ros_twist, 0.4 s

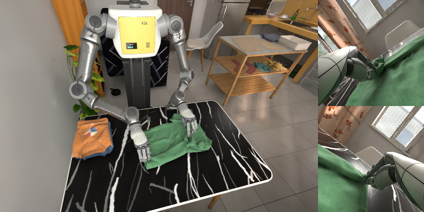R 722 -57 765, 49 7 -87, 86 12 50, 0, tips 18 45 134, 26 55 136, 4 52 134, -11 51 131. L 626 210 770, 58 8 -81, -80 -11 -59, 0, tips 20 -55 131, 29 -62 138, 5 -43 129, -11 -50 131. Base. Camera 1094 -113 1461, -71 20 -67, 23 97 4

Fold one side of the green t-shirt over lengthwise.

right_twist: {linear: {x: 0.000, y: 0.000, z: 0.000}, angular: {x: 0.00, y: 0.00, z: 0.00}}
right_gripper: {position: 0.000}
right_thumb: {thumb_x: 0.000, thumb_y: 0.000, thumb_z: 0.000}
right_index: {index_x: 0.000, index_y: 0.000, index_z: 0.000}
right_middle: {middle_x: 0.000, middle_y: 0.000, middle_z: 0.000}
right_ring: {ring_x: 0.000, ring_y: 0.000, ring_z: 0.000}
left_twist: {linear: {x: -0.035, y: 0.001, z: -0.011}, angular: {x: -0.02, y: 0.00, z: 0.00}}
left_gripper: {position: 0.000}
left_thumb: {thumb_x: 0.000, thumb_y: -0.002, thumb_z: 0.002}
left_index: {index_x: 0.000, index_y: 0.000, index_z: 0.000}
left_middle: {middle_x: 0.000, middle_y: 0.000, middle_z: 0.000}
left_ring: {ring_x: 0.000, ring_y: 0.000, ring_z: 0.000}
cmd_vel: {linear: {x: 0.000, y: 0.000}, angular: {z: 0.000}}
